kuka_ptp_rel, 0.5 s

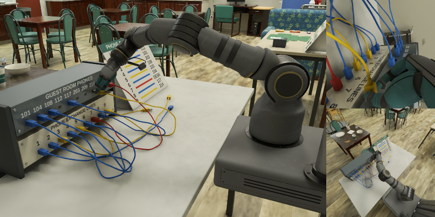R joints -18 64 -61 69 102 88 -151, 633 -11 978, 53 7 -84, -7 100 3, 4, tips 18 27 104, 13 50 106, 6 38 52. Torso joints 571. Base. Camera 48 768 1312, 37 -84 -39, -91 -40 0

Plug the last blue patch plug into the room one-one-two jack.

PTP_REL {A1 -2.70, A2 -2.29, A3 -0.74, A4 5.94, A5 -0.87, A6 0.38, A7 -2.74}
GRIP(0.0)
SET_thumb({thumb_x -0.8, thumb_y -0.9, thumb_z 1.0})
SET_index({index_x 0.0, index_y -0.3, index_z -0.9})
